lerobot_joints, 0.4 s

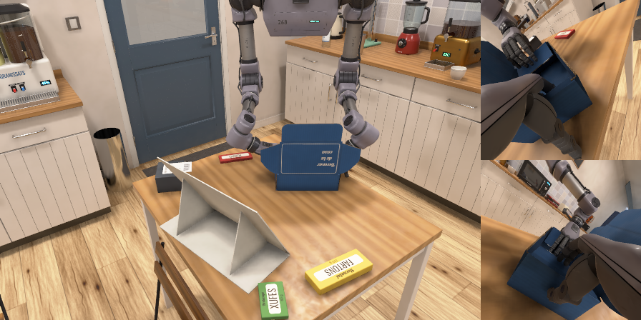R joints -3 -5 88 54 -90 -97, 324 -55 66, -2 37 -93, -6 92 38, 55, tips 15 13 124, 24 82 125, 5 83 125, -14 79 121, -35 79 109. L joints -10 -2 92 36 -82 -92, 300 155 16, 0 -1 -100, -6 100 -1, 96, tips 15 12 123, 25 -98 127, 5 -107 125, -16 -106 122, -40 -102 103. Torso joints 643. Base. Camera 1527 -46 810, -85 -12 -51, -12 99 -4
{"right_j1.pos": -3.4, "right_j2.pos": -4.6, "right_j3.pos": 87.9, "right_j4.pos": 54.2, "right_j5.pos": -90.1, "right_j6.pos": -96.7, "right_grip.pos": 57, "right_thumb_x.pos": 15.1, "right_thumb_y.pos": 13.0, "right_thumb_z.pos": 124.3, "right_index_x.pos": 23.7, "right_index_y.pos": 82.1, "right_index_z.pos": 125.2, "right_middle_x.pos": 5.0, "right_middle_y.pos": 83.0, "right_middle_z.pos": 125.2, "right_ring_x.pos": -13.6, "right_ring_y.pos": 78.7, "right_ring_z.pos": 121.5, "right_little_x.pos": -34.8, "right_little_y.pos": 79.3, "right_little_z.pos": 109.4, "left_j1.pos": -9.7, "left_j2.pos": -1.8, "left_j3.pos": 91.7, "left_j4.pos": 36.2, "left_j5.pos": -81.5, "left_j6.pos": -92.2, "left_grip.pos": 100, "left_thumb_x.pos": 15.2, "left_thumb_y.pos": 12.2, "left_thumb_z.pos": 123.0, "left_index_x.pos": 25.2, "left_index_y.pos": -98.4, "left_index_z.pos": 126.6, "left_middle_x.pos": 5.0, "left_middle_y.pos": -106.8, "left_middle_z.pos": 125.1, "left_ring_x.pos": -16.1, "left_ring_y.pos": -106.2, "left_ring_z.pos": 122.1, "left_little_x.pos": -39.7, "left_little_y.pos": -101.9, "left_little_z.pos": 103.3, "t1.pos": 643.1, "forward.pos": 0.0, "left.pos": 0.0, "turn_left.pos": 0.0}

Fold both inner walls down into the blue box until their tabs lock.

{"right_j1.pos": -3.4, "right_j2.pos": -4.6, "right_j3.pos": 87.9, "right_j4.pos": 54.1, "right_j5.pos": -90.2, "right_j6.pos": -96.6, "right_grip.pos": 58, "right_thumb_x.pos": 15.1, "right_thumb_y.pos": 11.3, "right_thumb_z.pos": 124.3, "right_index_x.pos": 23.7, "right_index_y.pos": 82.1, "right_index_z.pos": 126.2, "right_middle_x.pos": 5.0, "right_middle_y.pos": 81.3, "right_middle_z.pos": 125.1, "right_ring_x.pos": -13.7, "right_ring_y.pos": 82.2, "right_ring_z.pos": 121.5, "right_little_x.pos": -35.9, "right_little_y.pos": 82.7, "right_little_z.pos": 109.4, "left_j1.pos": -9.6, "left_j2.pos": -2.2, "left_j3.pos": 91.3, "left_j4.pos": 35.1, "left_j5.pos": -81.3, "left_j6.pos": -92.1, "left_grip.pos": 100, "left_thumb_x.pos": 15.5, "left_thumb_y.pos": 11.7, "left_thumb_z.pos": 122.6, "left_index_x.pos": 26.5, "left_index_y.pos": -109.0, "left_index_z.pos": 122.7, "left_middle_x.pos": 5.0, "left_middle_y.pos": -107.5, "left_middle_z.pos": 125.9, "left_ring_x.pos": -16.0, "left_ring_y.pos": -105.7, "left_ring_z.pos": 122.0, "left_little_x.pos": -40.0, "left_little_y.pos": -101.5, "left_little_z.pos": 103.2, "t1.pos": 642.8, "forward.pos": 0.0, "left.pos": 0.0, "turn_left.pos": 0.0}
